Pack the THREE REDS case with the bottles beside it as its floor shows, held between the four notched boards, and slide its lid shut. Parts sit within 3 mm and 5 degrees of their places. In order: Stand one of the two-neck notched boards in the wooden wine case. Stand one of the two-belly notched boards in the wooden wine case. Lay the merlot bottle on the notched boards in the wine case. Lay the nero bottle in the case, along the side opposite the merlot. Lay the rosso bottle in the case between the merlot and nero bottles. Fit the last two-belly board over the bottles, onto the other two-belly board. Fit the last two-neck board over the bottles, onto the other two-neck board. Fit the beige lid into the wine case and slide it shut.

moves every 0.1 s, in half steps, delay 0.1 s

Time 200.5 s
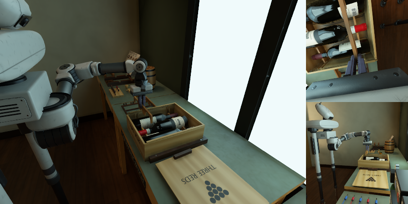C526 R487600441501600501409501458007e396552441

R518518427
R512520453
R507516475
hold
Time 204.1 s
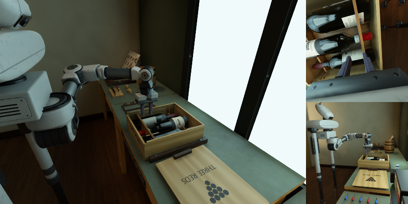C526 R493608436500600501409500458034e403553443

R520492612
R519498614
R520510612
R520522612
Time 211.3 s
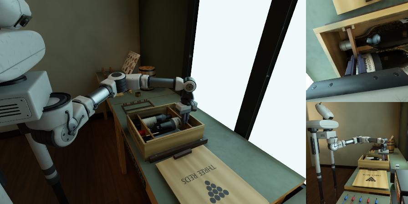C526 R547621435501600501409501458007e456562439

hold
R500502500500500500527
hold
hold
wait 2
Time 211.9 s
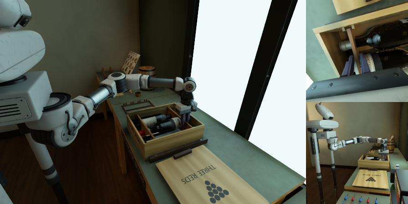C526 R547622435501600501409501458025e456562439

hold
R500490500
R500474500
R500456496500504500500
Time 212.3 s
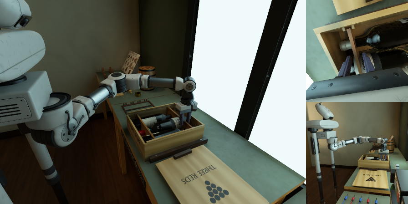C526 R547621435501600501409501458034e456562439

R498442486499512502500
R498444466501528503500
R497456439501548503500
R498472418503562503500
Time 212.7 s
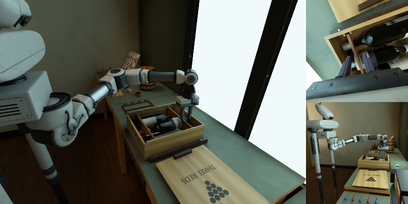C526 R546610431500600501404500471034e456557438

R498482407502568505500
R500492402500568504500
R499504399500566504500
R495518404500566504500
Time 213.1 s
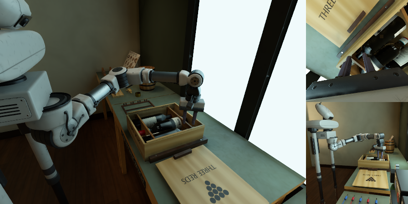C526 R546606411498600503402498519034e460555435

R491532413499566506500
R486548430498566504500
R479560449499568502500
R474566466499564502500
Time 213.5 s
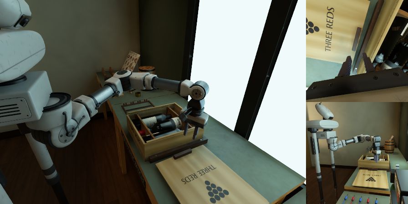C526 R544614394497600505422495562034e465558433

R471564481499558502500
R474556490497546501500
R482542496498532499500
R489528500500518500500
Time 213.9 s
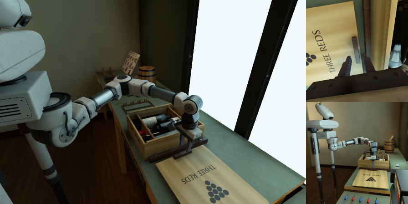C526 R539627391498600505451495587034e464565435

hold
hold
hold
R500514500500500500496
R501530498
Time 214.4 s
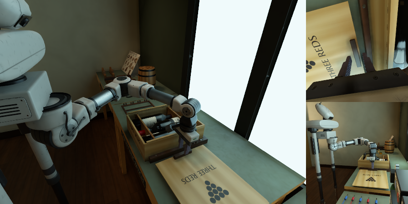C526 R538629391498600506455494589034e463566436

R501536498498500499500
R501530498
R500518500
hold
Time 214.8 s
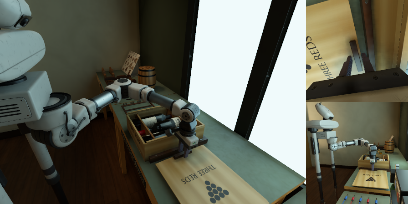C526 R538635390499600505455495589030e463569436

hold
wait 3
R500500500500498500470
hold
R500500500500500500500
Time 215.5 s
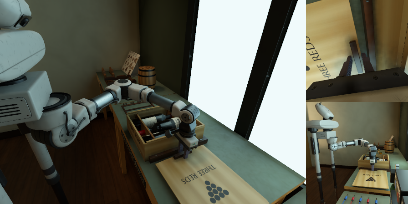C526 R538636390499600505455495589030e463570436

hold
hold
hold
R500492500
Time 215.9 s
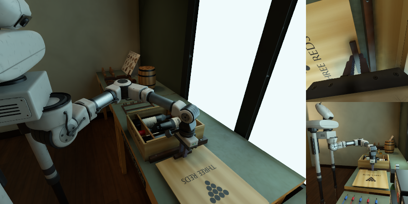C526 R538636390499600504455496589016e462570437

R500480500500500500500
R500462500496500498500
R501448498492498494500
R495434491492494488500
